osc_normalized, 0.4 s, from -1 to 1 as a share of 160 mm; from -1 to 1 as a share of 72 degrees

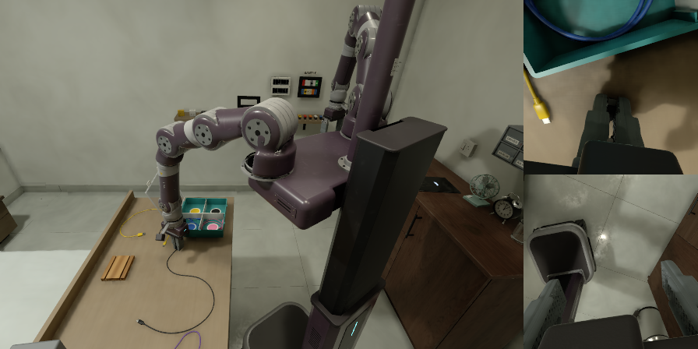R 343 -409 358, 0 0 -100, 0 -100 0, 94. L 402 348 12, 0 -1 -100, -89 -46 0, 9. Base. Camera -366 533 815, 67 -52 -53, -59 -81 4

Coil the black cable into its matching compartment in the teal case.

[0.002, 0.001, 0.000, 0.000, 0.000, 0.000, -1.00, -0.031, 0.082, 0.455, -0.026, 0.028, 0.304, 1.00, 0.000, 0.000, 0.000]
